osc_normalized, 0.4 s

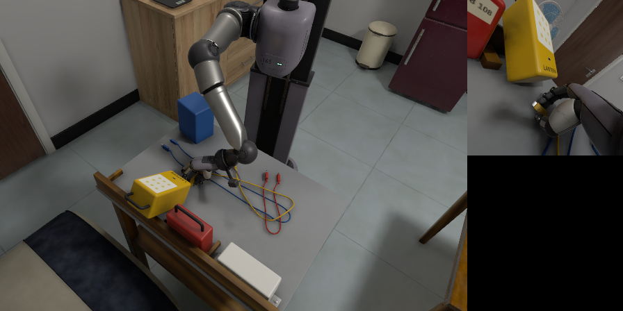R 551 -95 10, 21 -27 -94, 18 -93 31, 19, tips 12 29 100, 20 60 106, 5 60 105, -8 34 56. Base. Camera 1082 193 788, -65 -20 -73, -37 93 7

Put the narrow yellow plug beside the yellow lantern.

[-0.002, 0.000, 0.002, 0.000, 0.000, 0.000, 0.21, 0.005, -0.057, 0.015, -0.003, -0.009, -0.003, 0.000, -0.007, 0.001, 0.000, 0.000, 0.000, 0.000, 0.000, 0.000]
